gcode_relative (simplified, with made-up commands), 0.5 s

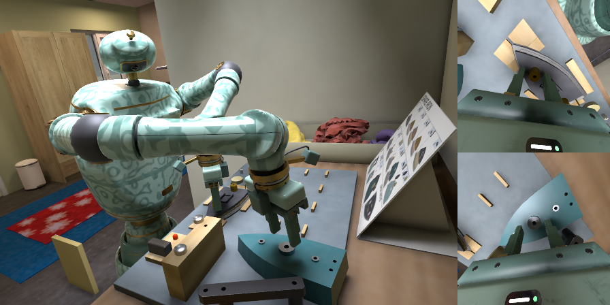R 681 -240 905, 8 15 -99, 87 -50 0, 44. L 441 -104 861, 0 -1 -100, -57 82 -1, 37. Base. Camera 824 -659 1226, -48 82 -31, 88 46 -13

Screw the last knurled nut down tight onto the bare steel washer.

T2 G91 G1 X0.1 Y0.5 Z-0.6 A0.0 B0.0 C4.0 S12.6
